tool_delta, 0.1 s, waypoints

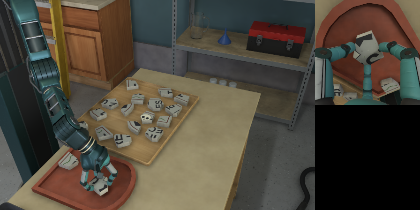R -218 843 718, 0 100 0, -99 1 15, 54, tips 0 -36 152, 30 17 152, -31 18 152. Base. Camera 899, -1 59 81, 100 2 0

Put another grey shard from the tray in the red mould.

R501500514499499501485t500511497i487490496m513492496 B500500500
